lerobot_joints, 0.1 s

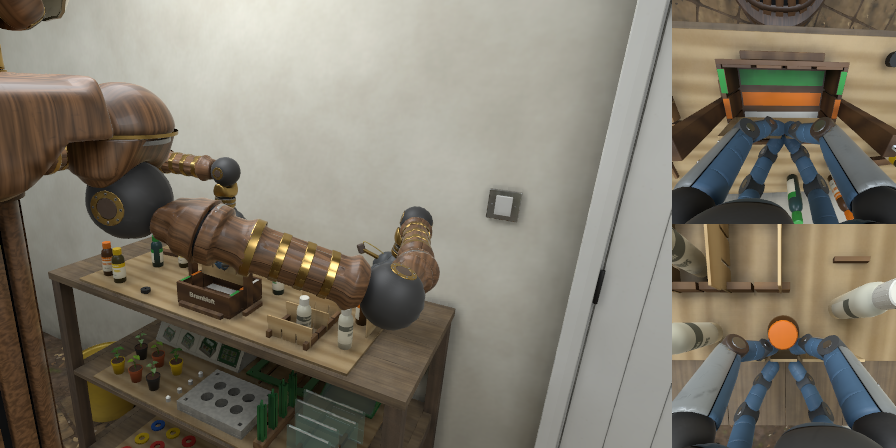R joints 72 72 -87 90 88 -88 62, 662 -465 904, -1 30 -95, 71 -67 -21, 28, tips 0 -24 179, 24 0 179, 0 24 179, -24 0 179. L joints 26 85 -94 111 -96 91 -138, 576 3 964, -1 5 -100, -73 69 4, 4, tips 0 11 177, 11 1 177, -1 -12 177, -12 -1 178. Torso joints 330. Base. Camera -371 -839 1497, 85 42 -30, 46 -89 5
{"right_j1.pos": 71.8, "right_j2.pos": 71.8, "right_j3.pos": -86.9, "right_j4.pos": 90.0, "right_j5.pos": 88.2, "right_j6.pos": -87.8, "right_j7.pos": 62.0, "right_grip.pos": 14, "right_thumb_x.pos": 0.0, "right_thumb_y.pos": -23.8, "right_thumb_z.pos": 178.9, "right_index_x.pos": 23.6, "right_index_y.pos": -0.1, "right_index_z.pos": 178.9, "right_middle_x.pos": 0.0, "right_middle_y.pos": 23.6, "right_middle_z.pos": 179.0, "right_ring_x.pos": -23.7, "right_ring_y.pos": -0.1, "right_ring_z.pos": 178.8, "left_j1.pos": 26.1, "left_j2.pos": 85.0, "left_j3.pos": -93.8, "left_j4.pos": 111.0, "left_j5.pos": -95.9, "left_j6.pos": 90.9, "left_j7.pos": -138.2, "left_grip.pos": 2, "left_thumb_x.pos": 0.0, "left_thumb_y.pos": 11.5, "left_thumb_z.pos": 177.3, "left_index_x.pos": 10.9, "left_index_y.pos": 1.1, "left_index_z.pos": 177.2, "left_middle_x.pos": -0.9, "left_middle_y.pos": -11.7, "left_middle_z.pos": 176.8, "left_ring_x.pos": -12.0, "left_ring_y.pos": -0.7, "left_ring_z.pos": 177.5, "t1.pos": 330.1, "forward.pos": 0.0, "left.pos": 0.0, "turn_left.pos": 0.0}

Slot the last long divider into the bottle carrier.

{"right_j1.pos": 71.8, "right_j2.pos": 71.8, "right_j3.pos": -86.9, "right_j4.pos": 90.0, "right_j5.pos": 88.2, "right_j6.pos": -87.8, "right_j7.pos": 62.0, "right_grip.pos": 14, "right_thumb_x.pos": 0.0, "right_thumb_y.pos": -23.9, "right_thumb_z.pos": 178.9, "right_index_x.pos": 24.3, "right_index_y.pos": -0.1, "right_index_z.pos": 178.8, "right_middle_x.pos": 0.0, "right_middle_y.pos": 23.4, "right_middle_z.pos": 179.0, "right_ring_x.pos": -24.2, "right_ring_y.pos": -0.1, "right_ring_z.pos": 178.9, "left_j1.pos": 26.1, "left_j2.pos": 84.9, "left_j3.pos": -93.9, "left_j4.pos": 111.0, "left_j5.pos": -96.0, "left_j6.pos": 90.8, "left_j7.pos": -138.1, "left_grip.pos": 0, "left_thumb_x.pos": -1.0, "left_thumb_y.pos": -6.6, "left_thumb_z.pos": 164.5, "left_index_x.pos": -13.1, "left_index_y.pos": -6.4, "left_index_z.pos": 160.3, "left_middle_x.pos": 6.0, "left_middle_y.pos": 10.2, "left_middle_z.pos": 161.9, "left_ring_x.pos": 14.0, "left_ring_y.pos": 12.2, "left_ring_z.pos": 158.6, "t1.pos": 330.1, "forward.pos": 0.0, "left.pos": 0.0, "turn_left.pos": 0.0}
